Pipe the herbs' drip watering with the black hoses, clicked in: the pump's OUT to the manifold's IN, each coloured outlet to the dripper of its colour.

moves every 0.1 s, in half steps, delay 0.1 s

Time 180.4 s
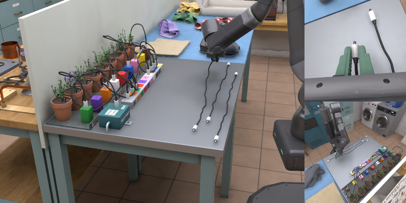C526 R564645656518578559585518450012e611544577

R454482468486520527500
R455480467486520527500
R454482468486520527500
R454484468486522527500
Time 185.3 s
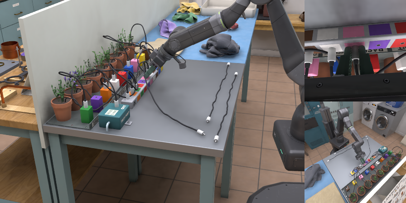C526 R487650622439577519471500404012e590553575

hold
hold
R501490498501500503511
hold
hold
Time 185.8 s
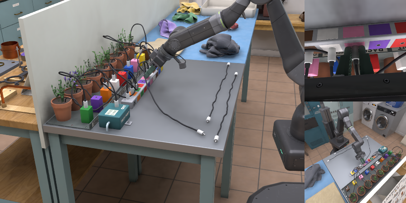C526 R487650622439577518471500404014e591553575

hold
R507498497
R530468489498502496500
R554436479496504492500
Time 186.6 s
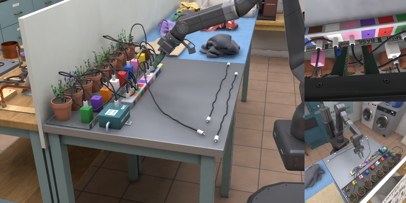C526 R500632614450585514465495406023e606544569

R539460439477512470500
R531474429479512471500
R522492418480512469500
R516506409478512468500
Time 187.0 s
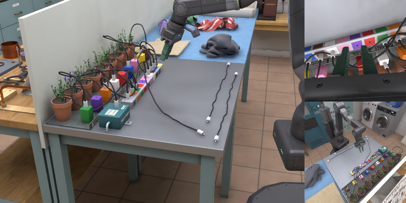C526 R507625601470595504455489411020e607544566

R512514404477512470500
R511514403477510470500
R512514401477510470500
R512514401477512470500
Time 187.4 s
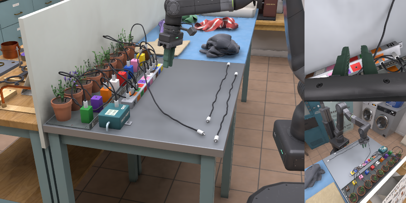C526 R510627580492599489445487417020e600546562

R512512401477512470500
R511512403476512471500
R512514404476512471500
R514514405479512471500
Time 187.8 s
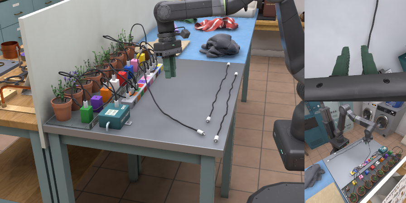C526 R512630559512596473435487425020e593550559

R517518408479510471500
R523524414477512470500
R530532421476512471500
R535540427476512471500
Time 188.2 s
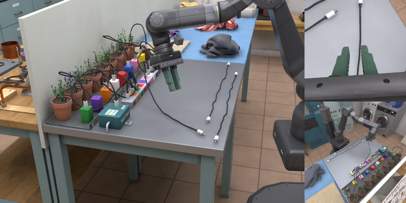C526 R516635540530585457426492433020e586554555

R541546433479512471500
R543550437479512471500
R541548443481510478500
R534542453487506484500
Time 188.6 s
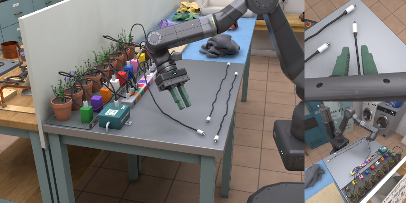C526 R526647524542568440419498441020e581558553

R521524473
R508508491
R503498499500502500500
R502498501
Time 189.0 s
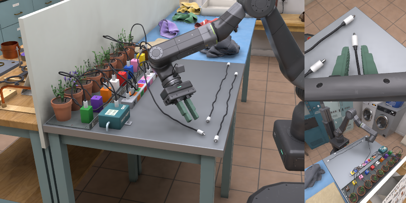C526 R528650520544565438419500442020e580559552

R501498503500500500500
R504502498
R515516481500496500500
R529528464500494500500
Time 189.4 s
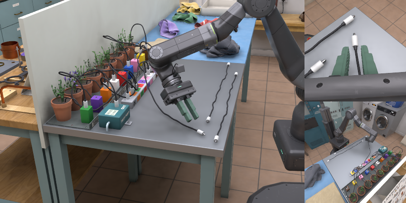C526 R529650520544565438418500442020e580559551

R529534464
R520530475499498502500
R510520490
R504508498
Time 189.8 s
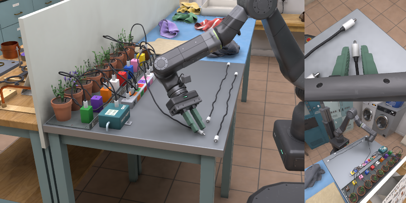C526 R534658513546564439420500440020e579560548

R503502499
R502502501500500500480
hold
hold
hold
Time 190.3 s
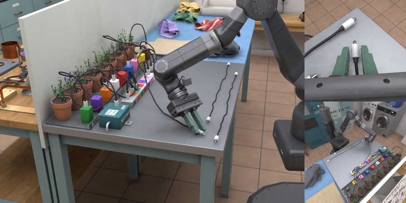C526 R534658513546564439420500440013e579560548

hold
hold
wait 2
R499464512504498508500
R494428530511494515500
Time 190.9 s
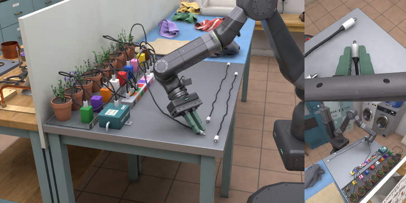C526 R534657513546564439420500440012e581558549

R488424560515492520500
R478444585516492523500
R472454597516492523500
R474454598517490524500
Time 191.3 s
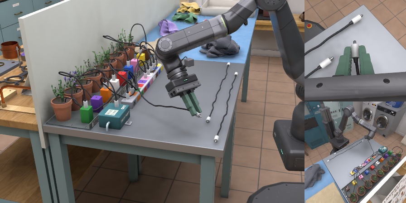C526 R530643527538577449424494435012e590552553

R474454598519490525500
R475456600519490525500
R475460600517492524500
R473464600517492524500
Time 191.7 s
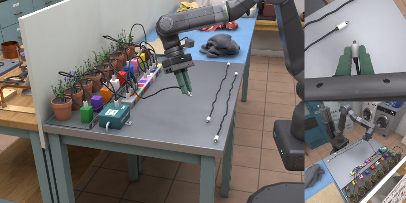C526 R523632552524590464431489428012e596548558

R471466602517490524500
R473470603517490524500
R472476604517492524500
R472478604517492524500
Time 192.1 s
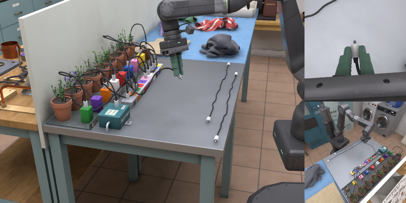C526 R517627571511596475438487423012e599547564

R471482606517492524500
R471484606517492524500
R471488606517492524500
R468492607517492524500
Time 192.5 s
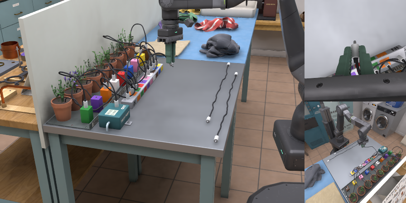C526 R511623595495599487445486418012e599548569

R470492608516492523500
R470492608516492523500
R470490608517492524500
R471490606517492524500
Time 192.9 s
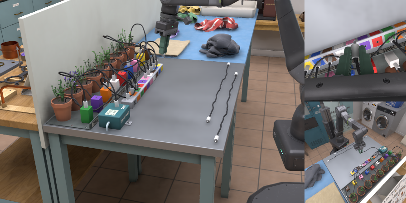C526 R503621619478597498453487413012e596550576

R469490605517492524500
R469492605517492524500
R465496600517492524500
R462504590517492524500
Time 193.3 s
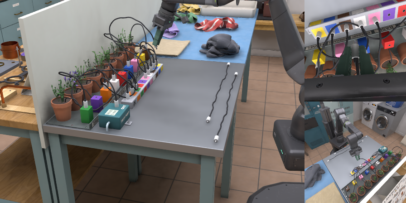C526 R496620642461592508461491409012e593553585

R452522574517492524500
R441538554516492523500
R431554537516492523500
R430564525516494523500
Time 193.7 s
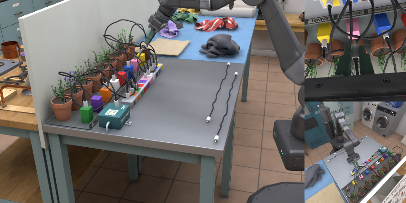C526 R485626658446582516468497405012e587560591

R445558513510496517500
R462544506506496509500
R480524501502498504500
hold
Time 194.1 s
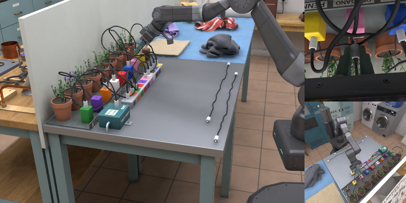C526 R474637661437575519471500404012e580566594

hold
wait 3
R499498497
R501498496
hold
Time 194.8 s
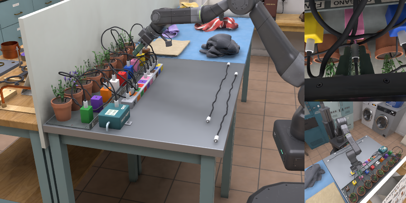C526 R474637661437575519471500404012e580566594

hold
R501498498
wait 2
R504476498
R505456496
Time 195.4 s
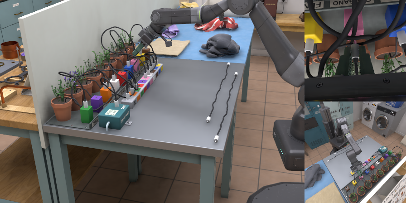C526 R474637661437575519471500404012e581565594

R506446495
R505450493
R500458483
R495470472
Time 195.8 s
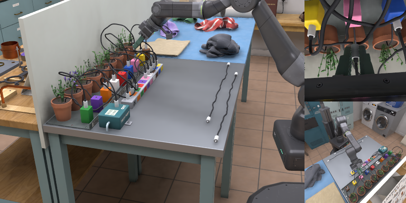C526 R474626660437575519471500404012e583563592

R488480460
R486486457
R492492470
hold
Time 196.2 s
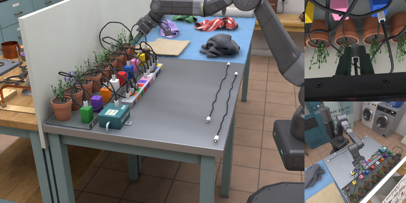C526 R472623652437575519471500404012e583561588

hold
hold
hold
hold
R503520499
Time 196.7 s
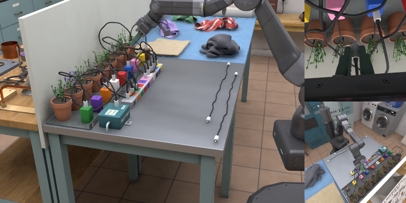C526 R472623652437575519471500404012e583561588

R503540502
R502550504
R504546505
R504538508
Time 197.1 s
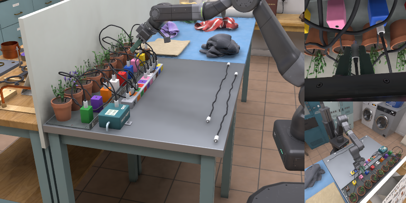C526 R472633653437575519471500404012e582563589

R507530512
R506516519
R507504525
R508498527
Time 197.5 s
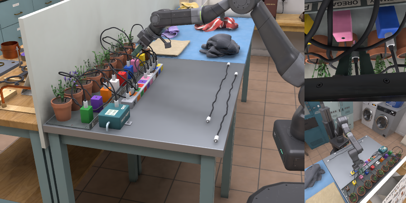C526 R473637657437575519471500404012e581565592

R507500525
R505500513
hold
hold
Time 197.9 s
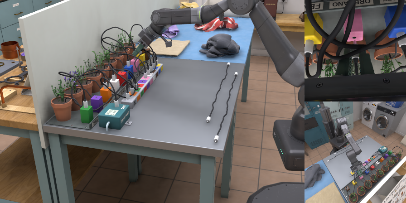C526 R474638660437575519471500404012e580566594

hold
R501502498
R501506498
R501510498
R501514498
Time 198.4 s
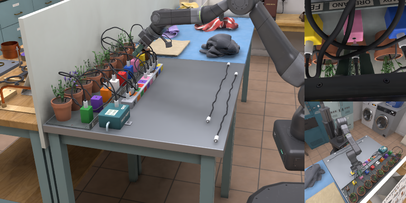C526 R474639661437575519471500404012e580566594

R501522498499500497500
R504530498499500494500
R501540498497500493500
R499550497497500491500
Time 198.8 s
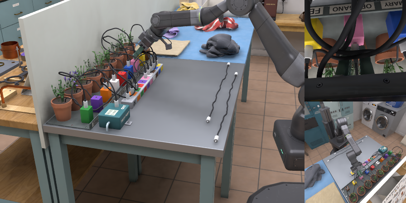C526 R474641661437575519471500404012e579567595

R501544498
hold
R504542498
R505538496
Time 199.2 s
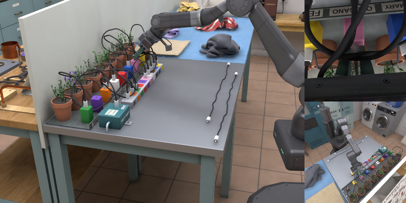C526 R474642661437575520471501404012e579567595

R505536496496500492500
R505532496
R502514497498500496500
R501496498500500500500
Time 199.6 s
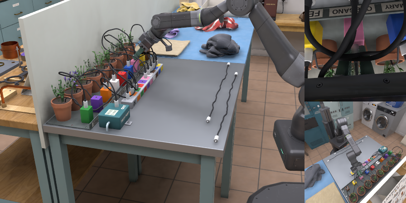C526 R474642661436575520471500404012e579567594

R501492498
hold
hold
R501492498501500503511
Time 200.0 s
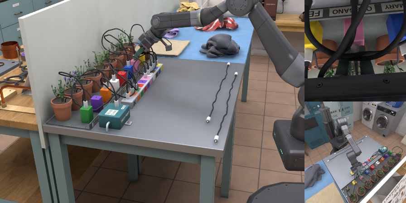C526 R474642661437575519471500404012e579567594

hold
hold
hold
hold
hold
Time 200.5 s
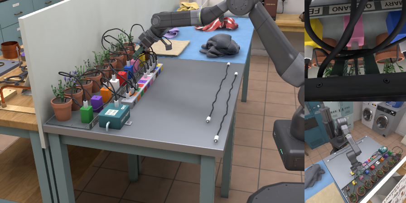C526 R474641661436574520471500404023e580566594

R517484492498502499500
R544452482497504498500
R565430469491508496500
R566434460480514491497
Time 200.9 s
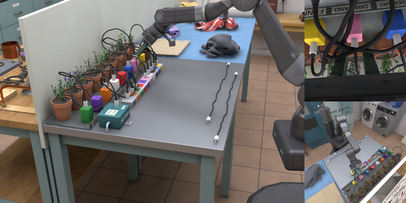C526 R482632657438576519468497405023e587559590

R562446455473520486500
R561458450471522485500
R561468443471522485500
R559482436471522485500
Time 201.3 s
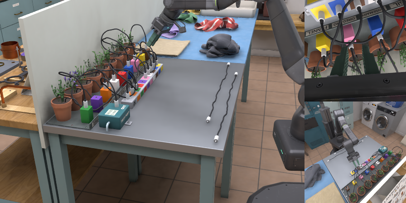C526 R495623647448585511452483414020e597552584

R558496430471522485500
R559506424471522485500
R559510421471522485500
R559512421471522485500
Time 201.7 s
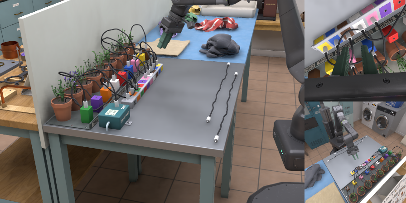C526 R507623631459591501436472428020e605546578

R559512421471520485500
R559510421471520485500
R556508422470522487500
R556508422470522487500
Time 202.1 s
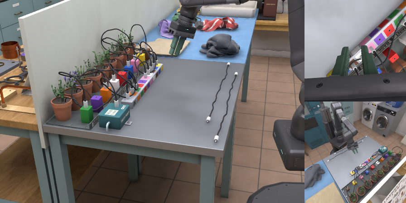C526 R520626614467594487423465447020e613543573

R559510421471522485500
R559510421471522485500
R556508422471520485500
R556506422471520485500
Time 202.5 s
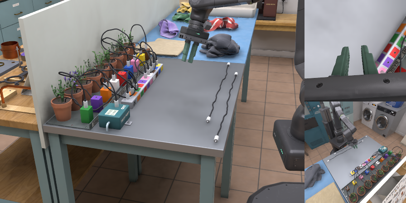C526 R532628597474592471412465468020e621540568

R556506422470522487500
R556508422470522487500
R555508424471522485500
R550508423473520486500
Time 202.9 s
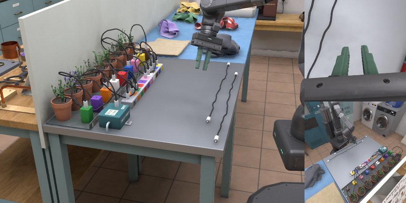C526 R544630581477587456405471491020e630538564

R543512423473520486500
R534520426471522485500
R518528428470522487500
R505536429470522487500
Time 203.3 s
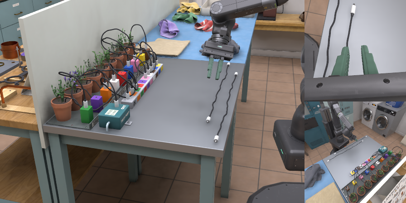C526 R551635564477578442403481512020e634537562

R493544429471522485500
R481550432471522485500
R478550434475518487500
R477548441481514492500
